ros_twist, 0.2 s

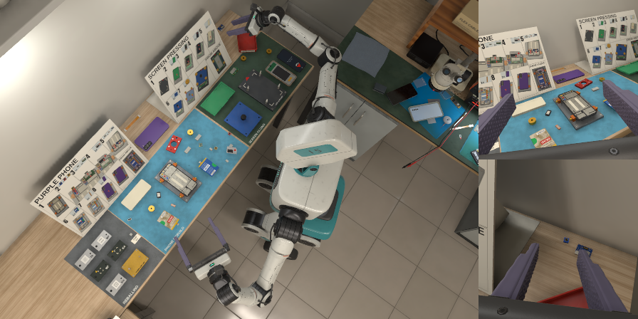R 562 -612 889, 73 4 -68, 0 -100 -6, 56. L 381 363 1029, 72 -65 -24, -66 -75 5, 128. Base. Camera 273 526 2499, 3 -31 -95, -94 -32 8

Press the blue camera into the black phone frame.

right_twist: {linear: {x: 0.190, y: -0.030, z: -0.057}, angular: {x: -0.15, y: -0.03, z: -0.38}}
right_gripper: {position: 0.056}
left_twist: {linear: {x: 0.000, y: 0.000, z: 0.000}, angular: {x: 0.00, y: 0.00, z: 0.00}}
left_gripper: {position: 0.128}
cmd_vel: {linear: {x: 0.000, y: 0.000}, angular: {z: 0.00}}
